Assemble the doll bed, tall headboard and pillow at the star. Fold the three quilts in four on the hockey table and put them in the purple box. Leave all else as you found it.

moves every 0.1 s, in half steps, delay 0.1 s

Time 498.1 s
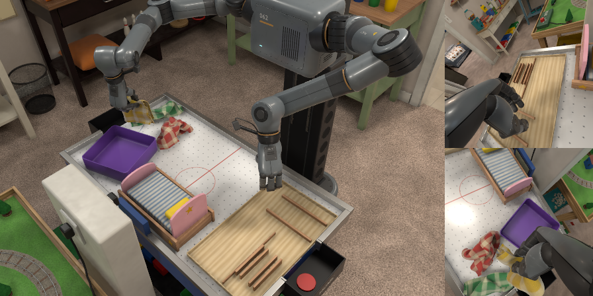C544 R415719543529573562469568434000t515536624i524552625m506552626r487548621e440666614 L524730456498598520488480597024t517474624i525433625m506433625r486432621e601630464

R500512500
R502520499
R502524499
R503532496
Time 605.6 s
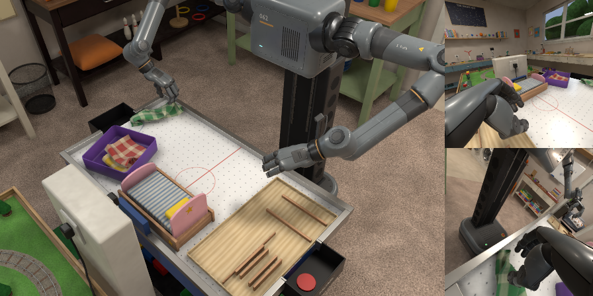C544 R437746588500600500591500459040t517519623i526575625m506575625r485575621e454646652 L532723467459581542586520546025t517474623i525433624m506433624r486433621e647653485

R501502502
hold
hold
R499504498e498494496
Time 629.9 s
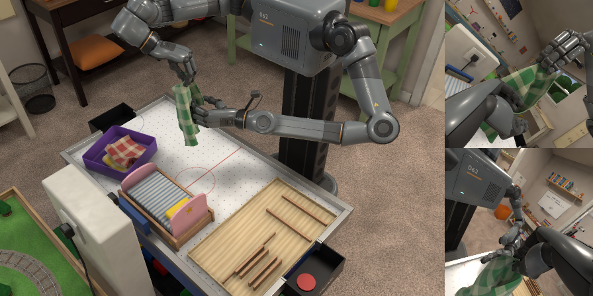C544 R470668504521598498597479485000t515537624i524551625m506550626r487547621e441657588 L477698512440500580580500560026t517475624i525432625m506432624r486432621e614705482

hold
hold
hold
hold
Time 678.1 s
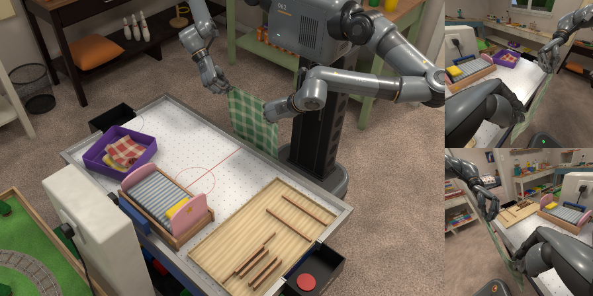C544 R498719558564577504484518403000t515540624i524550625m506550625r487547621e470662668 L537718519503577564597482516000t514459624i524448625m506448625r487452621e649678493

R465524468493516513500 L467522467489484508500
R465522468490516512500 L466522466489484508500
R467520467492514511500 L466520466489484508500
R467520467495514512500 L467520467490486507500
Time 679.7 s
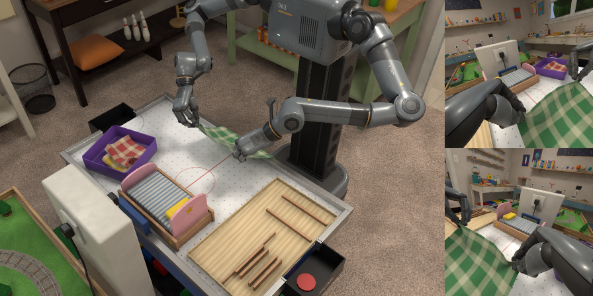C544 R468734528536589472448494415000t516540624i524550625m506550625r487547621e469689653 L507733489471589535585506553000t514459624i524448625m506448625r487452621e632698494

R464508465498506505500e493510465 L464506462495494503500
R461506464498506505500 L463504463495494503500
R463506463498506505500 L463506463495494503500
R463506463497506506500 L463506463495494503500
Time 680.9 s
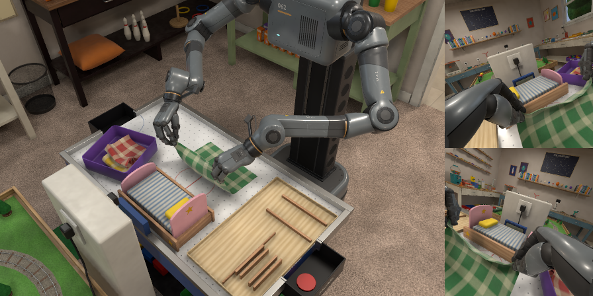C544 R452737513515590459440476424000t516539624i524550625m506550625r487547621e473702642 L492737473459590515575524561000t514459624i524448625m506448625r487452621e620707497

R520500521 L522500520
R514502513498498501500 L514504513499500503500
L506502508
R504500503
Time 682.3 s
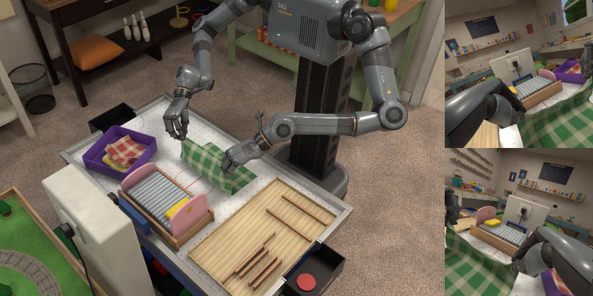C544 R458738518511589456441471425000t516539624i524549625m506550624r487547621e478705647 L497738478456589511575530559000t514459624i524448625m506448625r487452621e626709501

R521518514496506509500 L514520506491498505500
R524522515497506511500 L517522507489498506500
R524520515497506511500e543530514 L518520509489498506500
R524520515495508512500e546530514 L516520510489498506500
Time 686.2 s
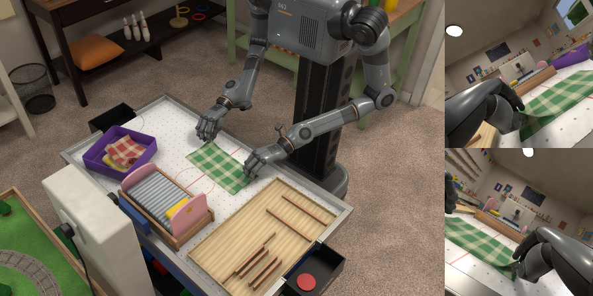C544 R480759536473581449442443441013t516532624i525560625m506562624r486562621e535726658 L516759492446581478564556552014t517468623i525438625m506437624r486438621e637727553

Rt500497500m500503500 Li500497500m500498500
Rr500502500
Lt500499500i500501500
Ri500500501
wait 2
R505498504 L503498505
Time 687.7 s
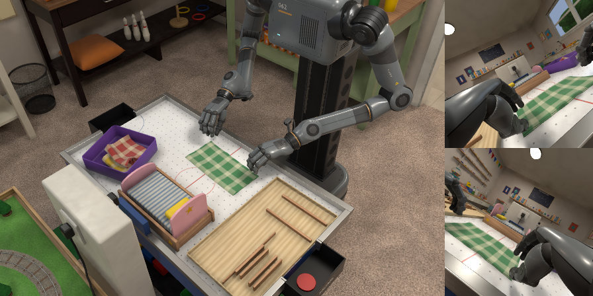C544 R484754540481584449449447432025t517526624i525567625m506567625r486567621e523720668 L522755496445583488570553547024t517474624i525433625m506433624r486433621e648721541

R503472505511478494500 L515468494513520495500
R505474504509478495500 L517468493513518495500
R504476503509478495500 L517468493513518495500
R503478501510482497500 L520468494513512495500
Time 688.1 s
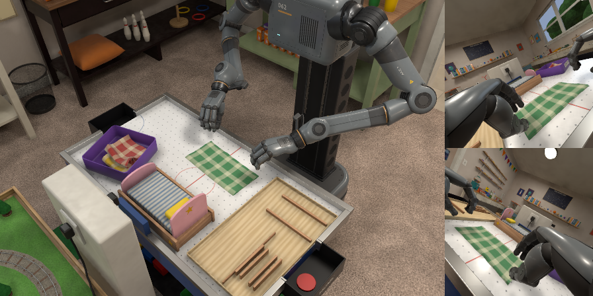C544 R486747541494589454461456420025t517526624i525567625m506567625r486567621e497707672 L525748496449586506580545540024t517474624i525433625m506433624r486433621e656702515

R504482500511486499500 L521468493515506494500
R506482499510488502500 L523468492513502495500
R505484497510488502500 L524470490513502495500
R507484496509488500500 L526470489514502497500
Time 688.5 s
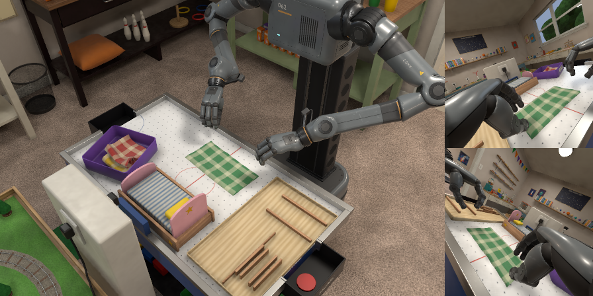C544 R486744541498591460468461413025t517526624i525567625m506567625r486567621e488700671 L529742495452586516583539541024t517474624i525433625m506433624r486433621e659691508

R507486496509490500500 L525472487512502498500
R507486496509490500500 L525474487512502496500
R506488495510490502500 L527474486512502496500
R508488494510490502500 L527474486512502496500
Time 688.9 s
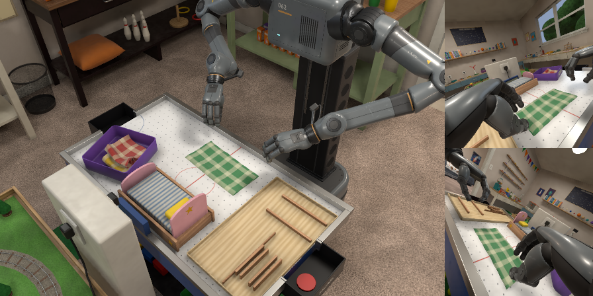C544 R488741541501594466476467409025t517526624i525567625m506567625r486567621e480693668 L535736493454585525584533543024t517474624i525433625m506433624r486433621e662677503

R508490494509490500500 L527476483512500496500
R508492494507490501500 L527476483512500496500
R508492494507490501500 L527476483512502496500
R508494494507490501500 L527476482510502497500
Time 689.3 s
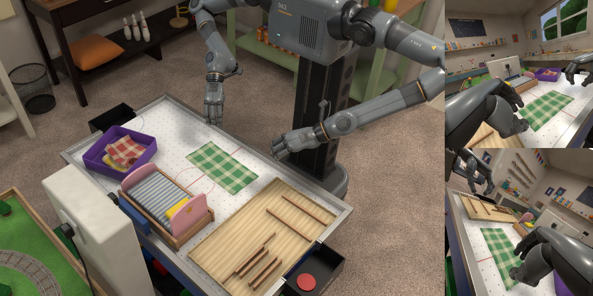C544 R490739540502596473484474405025t517526624i525567625m506567625r486567621e473687663 L542729489456583534585526545024t517474624i525433625m506433624r486433621e662657500

R507494492507490501500 L528478481510502497500
R507496492507492501500 L526482484510502497500
R506498495504494500500 L520484487508500498500
R504500495504496500500 L513488491506500499500e497476504
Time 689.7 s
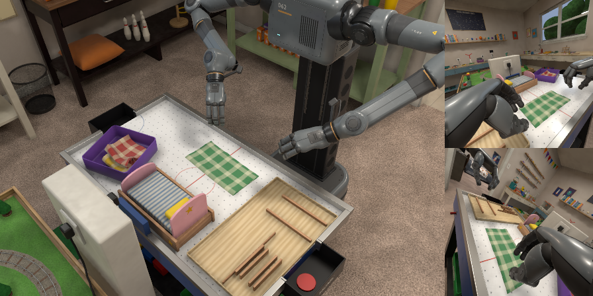C544 R491738538503597478490478403025t517526624i525567625m506567625r486567621e470685659 L547725486458582539586522546024t517474624i525433625m506433624r486433621e661647500

R503500496503496501500 L511492494e497486504
R501498497
hold
hold
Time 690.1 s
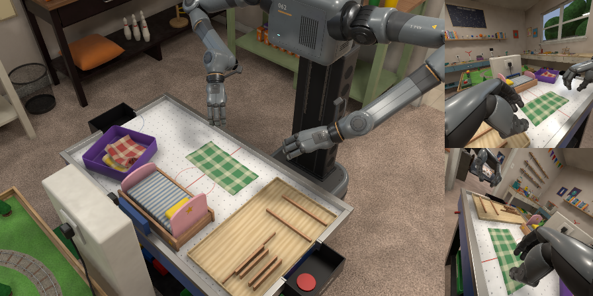C544 R492738538504598480492480402025t517526624i525567625m506567625r486567621e468684658 L549723484458581542586520546024t517474624i525433625m506433624r486433621e660643501

hold
B501500500
B510500500
B524500500
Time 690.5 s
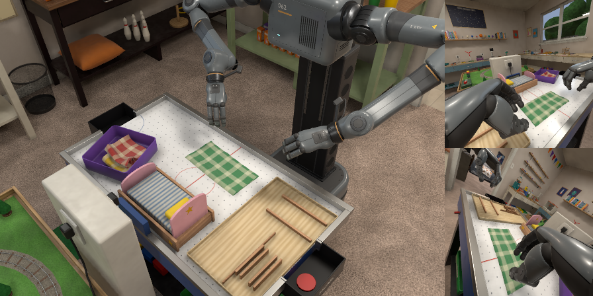C544 R492738538504598480492480402025t517526624i525567625m506567625r486567621e468684658 L549723484458581541586521546024t517474624i525433625m506433624r486433621e660643501

B539500500
B547500499
B546500499
B537500499
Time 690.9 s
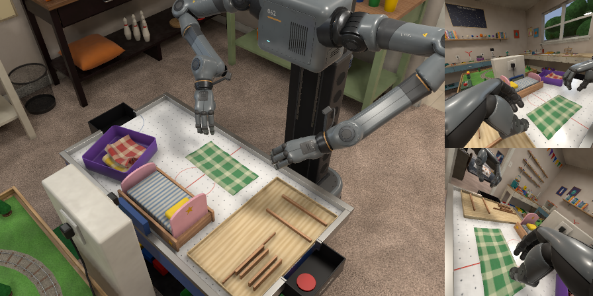C544 R480738525504598480492480402025t517526624i525567625m506567625r486567621e458684647 L537723472458581542586520546024t517474624i525433625m506433624r486433621e650643491

R505496506500500500500 B521500500
hold
hold
hold
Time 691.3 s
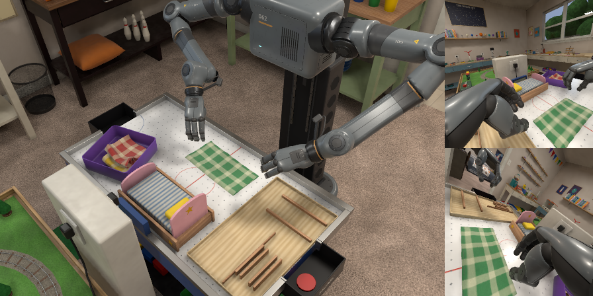C544 R474738520504598480492481402025t517526624i525567625m506567625r486567621e451684640 L531723466459581542586520546024t517474624i525433625m506433624r486433621e643643483

hold
hold
hold
hold
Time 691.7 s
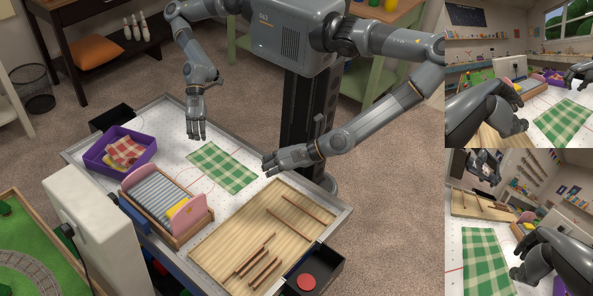C544 R474738520504598480492481402025t517526624i525567625m506567625r486567621e451684640 L532723467459581542586520546024t517474624i525433625m506433624r486433621e643643483

hold
hold
hold
R505500497500496500500t500495500i500505500m500505500r500505500
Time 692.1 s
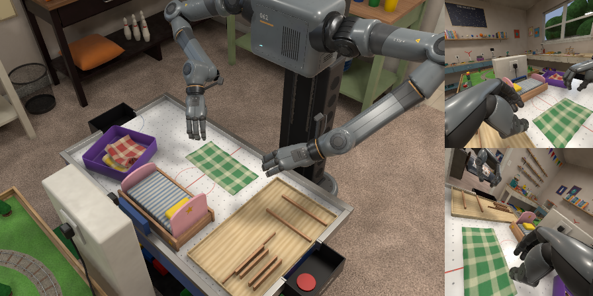C544 R475738520504598480492480402025t517526624i525567625m506567625r486567621e451684640 L532723467458581542586521546024t517474624i525433625m506433624r486433621e643643483

R512500494503490501500t500489500i501510500m500511500r499511500
R518500491504486503500t500484500i501515500m500515500r499514500
R522502486504482503500t500482500i502517500m500516500r499516500
R528504485506476503500t500485500i501514500m500514500r499514500
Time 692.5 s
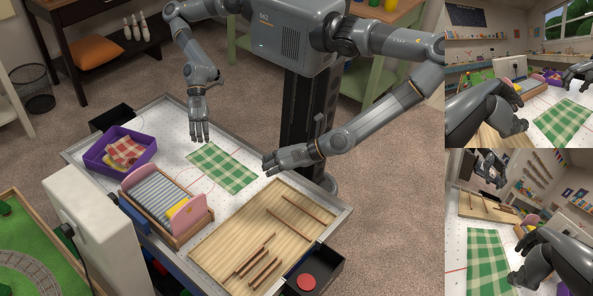C544 R477738519504598482500482402049t517514624i526579625m506580625r485579621e450683637 L532723467458581542586521546024t517474624i525433625m506433624r486433621e643643483

R532504483507472505500t500491500r499510500
R531506482507470505500
R531510482508470503500
R527512483508470503500
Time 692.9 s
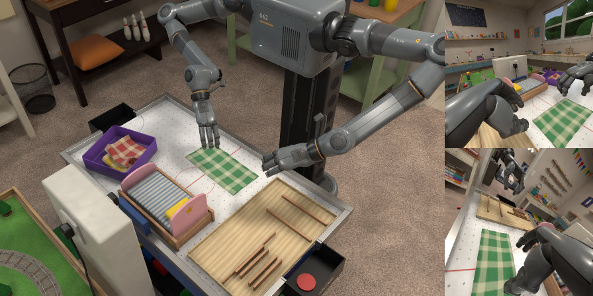C544 R484739515504599488521488403072t516502624i528590625m506591625r483591621e446682629 L532723467458581542586521546024t517474624i525433625m506433624r486433621e643643483

R526512484506470503500
R522512486507470505500
R520514487507470505500
R519518488506470503500
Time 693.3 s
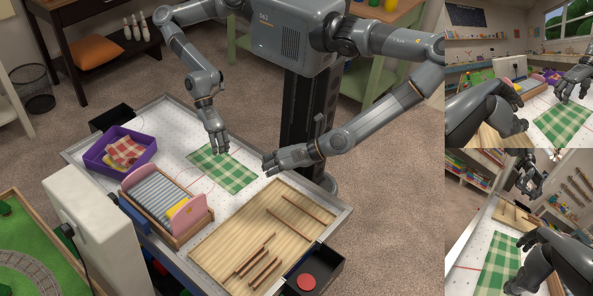C544 R490743512502600495545495411072t516502624i528590625m506591625r483591621e442678616 L532723467458581542586520546024t517474624i525433625m506433624r486433621e643643483

R516520487506472503500
R514526488506476503500
R511532490504480503500
R509540491503484501500
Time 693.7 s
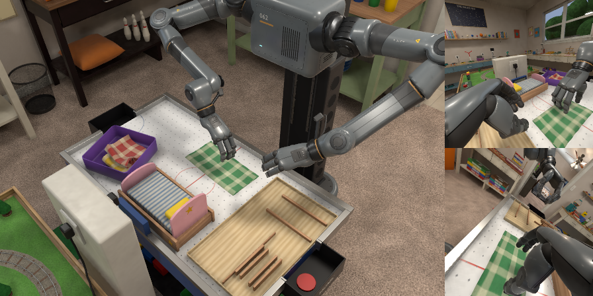C544 R493748510500600500560500420072t516502624i528590625m506591625r483591621e442677608 L532723467458581542586520546024t517474624i525433625m506433624r486433621e643643483

R506544495500488500500
R505542497500492500500
R504536498500494500500
R502526499
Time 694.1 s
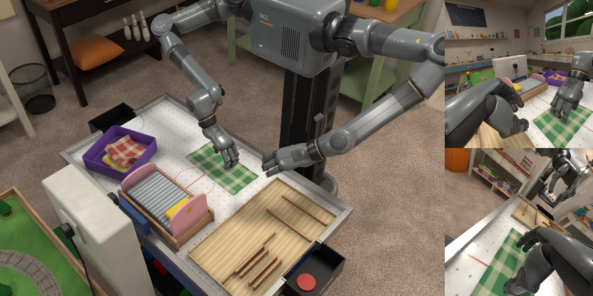C544 R494757509500600500567500425072t516502624i528590625m506591625r483591621e443680603 L532723467458581542586520546024t517474624i525433625m506433624r486433621e643643483

R502518499500498500500
R500510500
R500502500
hold
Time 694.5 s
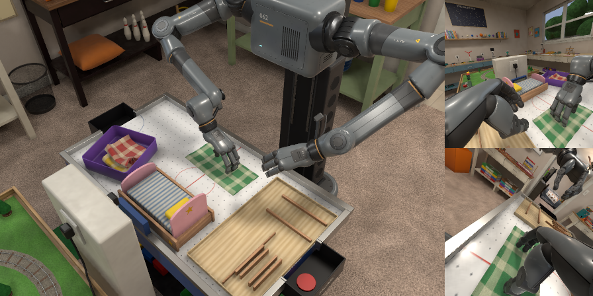C544 R494760508500600501568501426072t516502624i528590625m506591625r483591621e444682602 L532723467458581542586520546024t517474624i525433625m506433624r486433621e643643483

hold
R500502500
R500504500
R500506500
R500508500
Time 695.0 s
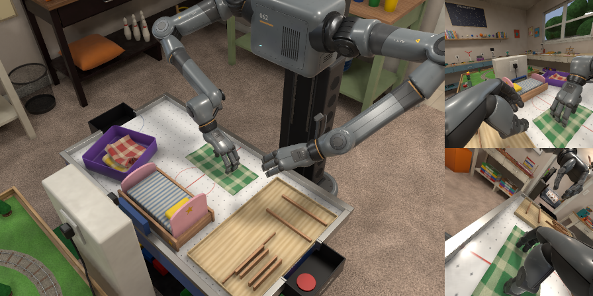C544 R494761508500600500568500426072t516502624i528590625m506591625r483591621e444683602 L532723467458581542586520546024t517474624i525433625m506433624r486433621e643643483

R500508500
R500508500
R500508500
R500508500
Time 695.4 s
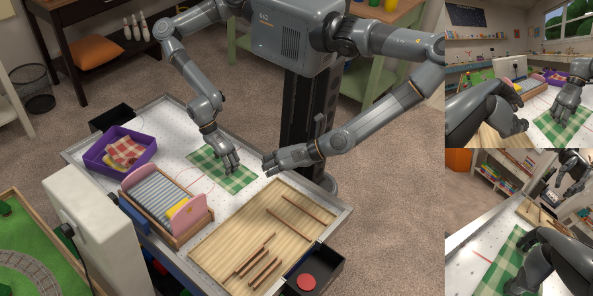C544 R494762508500600501568501426072t516502624i528590625m506591625r483591621e444684602 L532723467458581542586520546024t517474624i525433625m506433624r486433621e643643483

R500508500i500501500r500498500
R500508500500500500500t501504500i500499500m500499500r500495500
Rt501509500i500497500m500498500
R499508503m500498500
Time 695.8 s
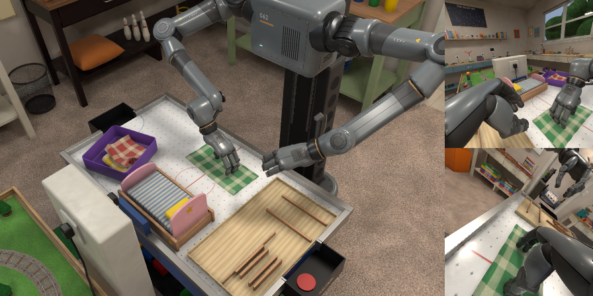C544 R494763508500600499568500426071t517502624i528590625m506590624r484588621e444684602 L532723467458581542586521546024t517474624i525433625m506433624r486433621e643643483

Rt500507500i500497500m500497500r500497500
Rr500496500
Rt500503500m500497500
Rt500504500i500497500m500497500r500497500
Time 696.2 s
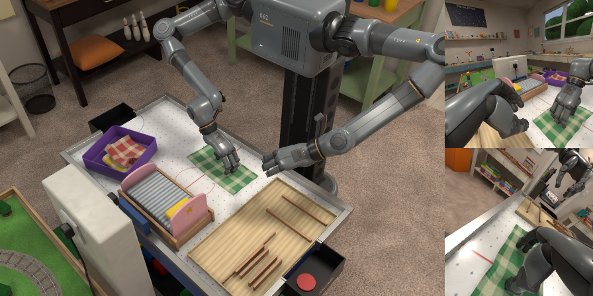C544 R494763508500600500568500426065t517507624i527588625m506588624r484583621e444684602 L532723467458581542586521546024t517474624i525433625m506433624r486433621e643643483

R497508504t501513500i499492500m500495500
R496508505t501523498i499487499m500492500
R495508507t502527497i499485499m500491500r500498500
R495508507t502525495i499485498m500489499r501494500
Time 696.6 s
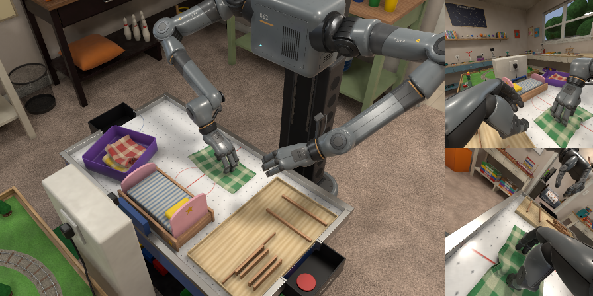C544 R494763509500600500568500426045t517519623i526579625m506582624r484582621e444684602 L532723467458581542586521546024t517474624i525433625m506433624r486433621e643643483

R495506507t502519495i499486498m500487499r501490500
R493506508t501513496i499487498m500488499r501489500
R496508509t501510497i499490498m500490499r501490500
R495506507t500508498i499491498m500492499r501492500
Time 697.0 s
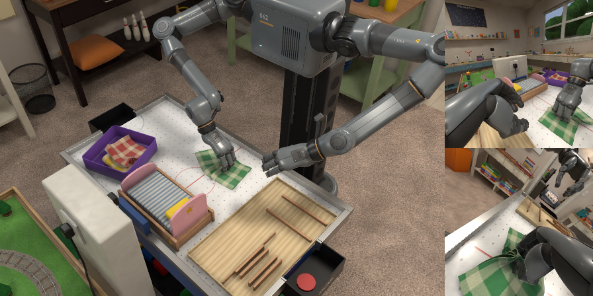C544 R493763510500600499568500426008t518541618i525564623m506567623r485570621e444683604 L532723467458581542586521546024t517474624i525433625m506433624r486433621e643643483

R495508507t501508498i499491498m500493499r501494500
R495508507t501509497i499491498m500494499r500495500
R494508510t501510497i499491498m500494499r500495500
R492508511i499490497m500494499
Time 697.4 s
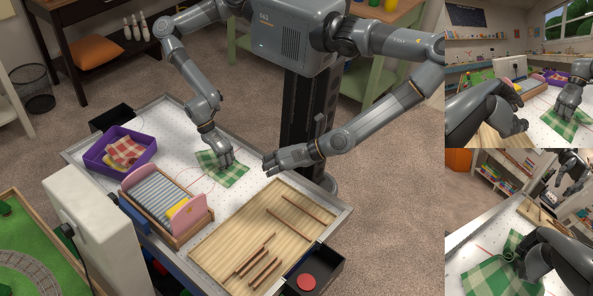C544 R492763510500600499568499426005t518542619i525562623m506563623r486564621e444683604 L532723467458581542586521546024t517474624i525433625m506433624r486433621e643643483

R491510509t502511496m500494499r500496500
R493510508t502512495i499489497m500493498
R491510509r500497499
R492510511
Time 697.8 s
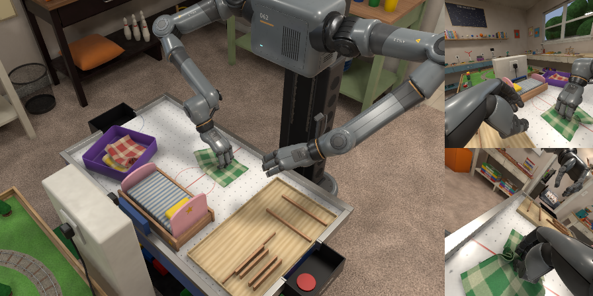C544 R491763511500600499568499427004t517541620i525562623m506562623r486561622e444683605 L532723467458581542586521546024t517474624i525433625m506433624r486433621e643643483

R492508511t502513495i499488496m500493498r500497499
R493508508
R493510508
R491510509m500493498r500498500
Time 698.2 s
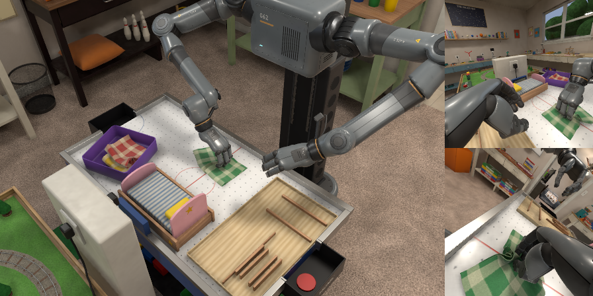C544 R490763512500600499568499426004t517541620i525562623m506561623r486559621e443682606 L532723467458581542586521546024t517474624i525433625m506433624r486433621e643643483

R492508511t502514494i499488496
R492508511
R494510510
R493510508i499487496
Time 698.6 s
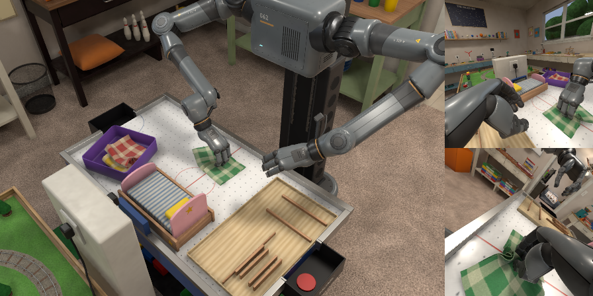C544 R489763514500600499568499426003t517541620i525562623m506561624r486559621e443681608 L532723467458581542586521546024t517474624i525433625m506433624r486433621e643643483

hold
Rm500493498r500498499
Rt502515494
hold
Ri499487496m500492498r500498500
hold
R497508506t502516494r500498500
R497506506i499487495r500498500
R496500505m500492497
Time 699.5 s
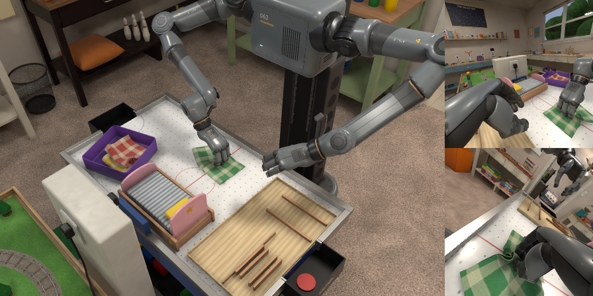C544 R489763514500600499568499426003t517541621i525561624m506560624r487557621e443681608 L532723467458581542586521546024t517474624i525433625m506433624r486433621e643643483

R497494504t503517493i499486495r500497499
R498486501
R500476500
R500470500i499486495
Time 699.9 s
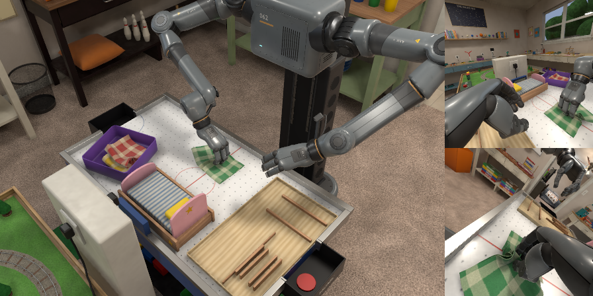C544 R488760514500600500568500426003t517541621i525560624m506560625r487556621e442679609 L532723467458581542586520546024t517474624i525433625m506433624r486433621e643643483

R500468500t502518493
R500468500i499486495m500492497
R500468500r500498500
R500470500i499485495m500491496
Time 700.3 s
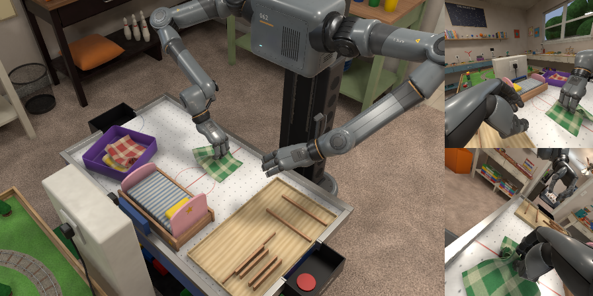C544 R488754515500600500568500426003t517541621i525560624m506560625r487556621e442676610 L532723467458581542586520546024t517474624i525433625m506433624r486433621e643643483

R500470500t503519492r500498500
R500468500m500490496
R500468500i499485494r500498499
R500470500502500499500
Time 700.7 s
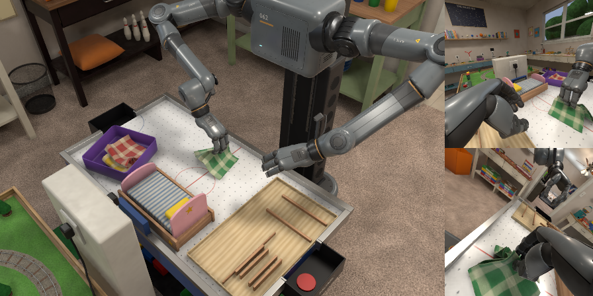C544 R488748514500600500568500426002t517541622i525560625m506559625r487555622e441673611 L532723467458581542586520546024t517474624i525433625m506433624r486433621e643643483

R500470500t503520491i499484494
R499468498r500498500
R499468498
R502470499
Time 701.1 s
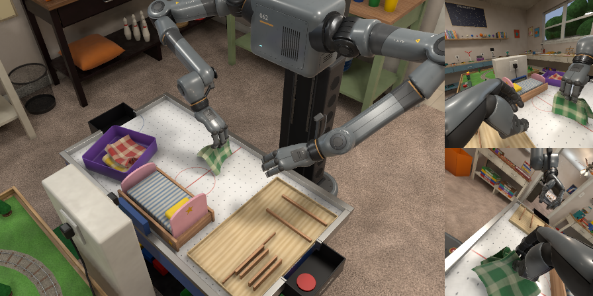C544 R488741514500600501568500426002t517540622i525560625m506559625r487554621e440670611 L532723467458581542586520546024t517474624i525433625m506433624r486433621e643643483

R500470500
R500470500m500490496
R500474500
R500478500t503521491
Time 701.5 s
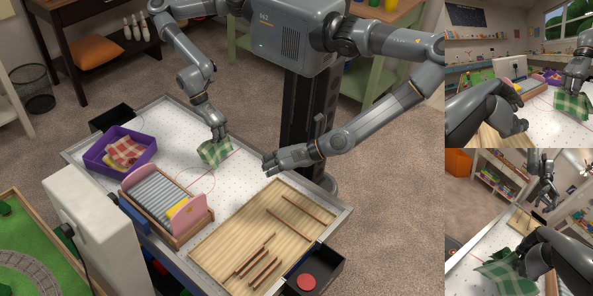C544 R489734514500600501568500426002t517540622i525559625m506558626r487553621e439666612 L532723467458581542586520546024t517474624i525433625m506433624r486433621e643643483

R500482500
R500488500501500502500
R500494500m500490495
Re499494498
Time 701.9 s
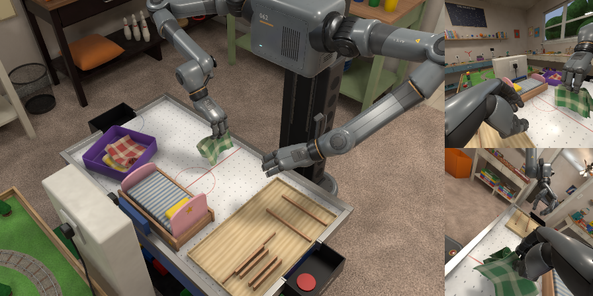C544 R488731514500600501568501426002t517540622i525559625m506558626r487553621e439665612 L532723467458581542586520546024t517474624i525433625m506433624r486433621e643643483

hold
hold
hold
hold
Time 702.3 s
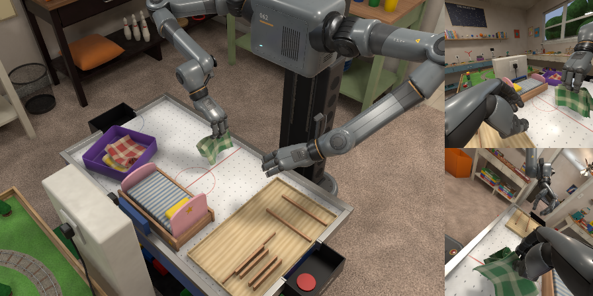C544 R489730514500600501568501426002t517540622i525559625m506558626r487553621e439664612 L532723467458581542586521546024t517474624i525433625m506433624r486433621e643643483

hold
hold
hold
hold
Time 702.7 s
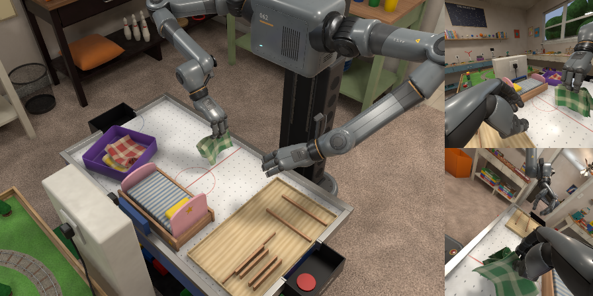C544 R488730514500600501568501426002t517540622i525559625m506558626r487553621e439664612 L532723467458581542586521546024t517474624i525433625m506433624r486433621e643643483

hold
hold
hold
hold
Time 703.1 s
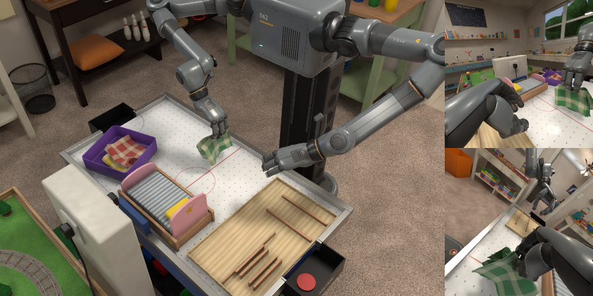C544 R488730514500600501568501426002t517540622i525559625m506558626r487553621e439664612 L532723467458581542586520546024t517474624i525433625m506433624r486433621e643643483

hold
hold
hold
hold
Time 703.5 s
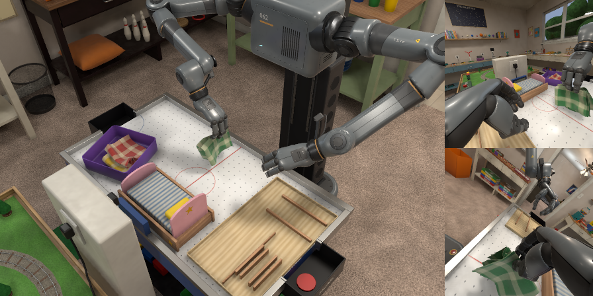C544 R488730514500600501568501426002t517540622i525559625m506558626r487553621e439664612 L532723467458581542586520546024t517474624i525433625m506433624r486433621e643643483

hold
hold
hold
hold
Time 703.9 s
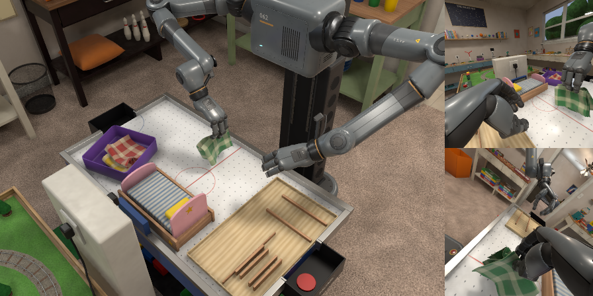C544 R488730514500600501568501426002t517540622i525559625m506558626r487553621e439664612 L532723467458581542586520546024t517474624i525433625m506433624r486433621e643643483

R502504499
R502510499503498501500
R503518496505498504500
R505522493505500506500
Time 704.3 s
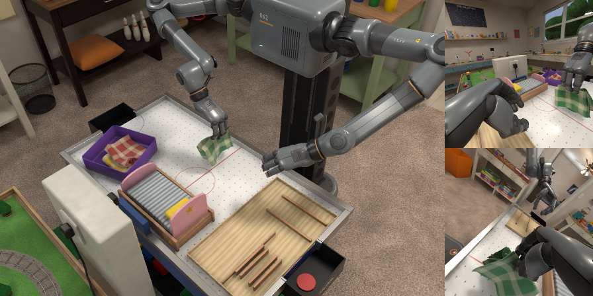C544 R489732514499600502568502427002t517540622i525559625m506558626r487553621e439665610 L532723467458581542586521546024t517474624i525433625m506433624r486433621e643643483

R509528491506500508500
R512532489509500509500
R513532486510500511500
R517530485510500511500
